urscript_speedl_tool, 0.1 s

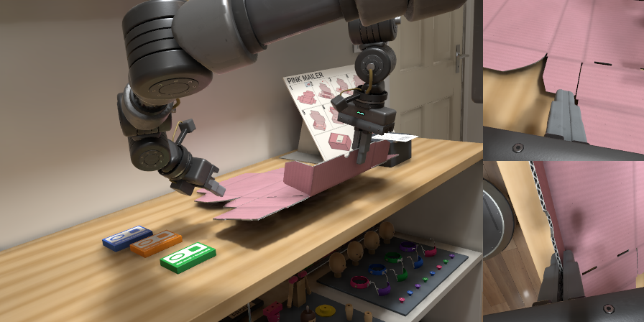R 235 271 982, -15 97 16, -67 -22 71, 2. L -78 301 931, 51 65 56, 73 0 -68, 0. Base. Camera 384, -2 25 97, 100 9 0

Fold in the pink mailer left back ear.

speedl(in_tool([0.000, 0.000, 0.000, 0.00, 0.00, 0.00]), a=5) # right
rq_move(255) # right
speedl(in_tool([-0.134, -0.015, 0.116, 0.00, 0.00, 0.00]), a=5) # left
rq_move(252) # left
set_base([0.000, 0.000, 0.00])
